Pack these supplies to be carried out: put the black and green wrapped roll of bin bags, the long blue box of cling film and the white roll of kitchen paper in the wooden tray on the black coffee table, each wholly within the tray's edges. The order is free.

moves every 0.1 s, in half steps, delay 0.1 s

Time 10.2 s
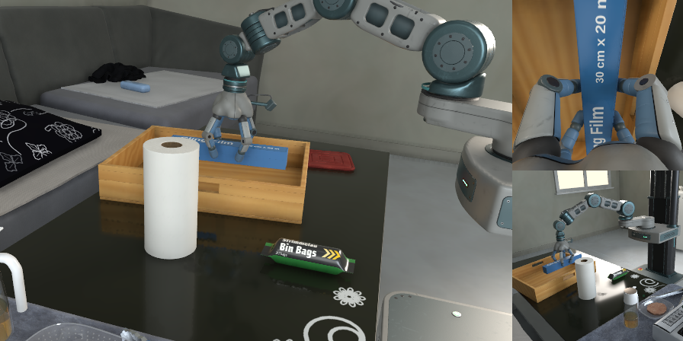C521 R489597551497600499421497439067t500458657i544500657m500544657r457500656e544497518

R500576498i492496498r507496499
R500590498i492496498r507496499
R500582498i492496498r507496498
R498558498i492496498r507496498
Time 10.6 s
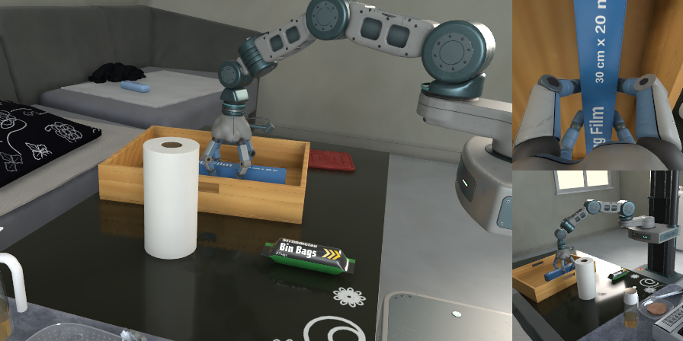C521 R489614551497600499421497439067t500458657i544500657m500544657r457500657e542507519

R500534500i492496498r507496498
R500520500i492496498r506496498
R500508502i492496498m500494499r506496498
Ri492496498r507496498
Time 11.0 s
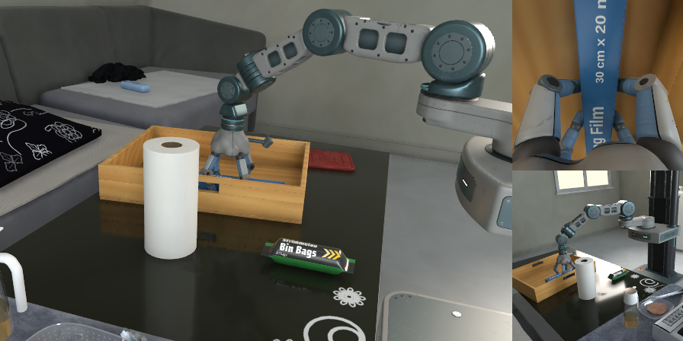C521 R489621551497600499421497439067t500458657i544500657m500544657r457500656e541515519

Ri492496498r507496499
Ri492496498r507496499
R500502498t500505499i494497499m500495499r505497499
Rt500502500i498499500m500498500r502499500
R500500500t500499500i501500500m500501500r499500500
Rt500497500i503500500m500503500r497500500
Rt500495500i505500500m500505500r495500500
Rt500486500i512500500m500512500r487500500
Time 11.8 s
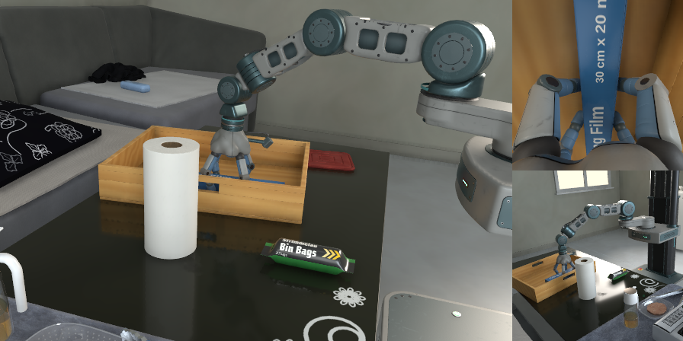C521 R489621551497600499421497439072t500456657i547500657m500546657r455500657e541515519

Ri511500500
Rt500493500i506500500m500506500r493500500
R500494500i501500500m500501500
R500474500
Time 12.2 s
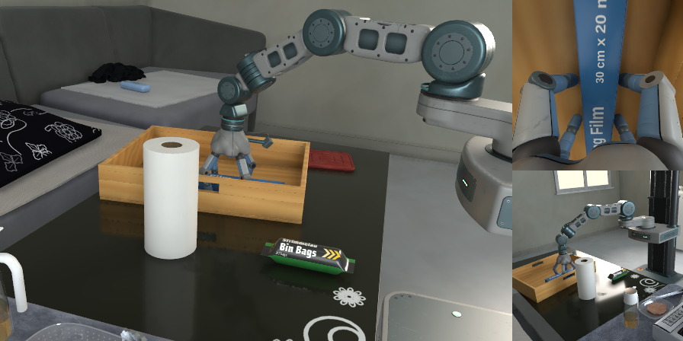C521 R489621551497600499421497439093t500444657i557500657m500556657r444500657e541515519

R500450498t500496500i504500500m500504500r495500500
R505422490
R512406477t500496500m500504500
R525408456
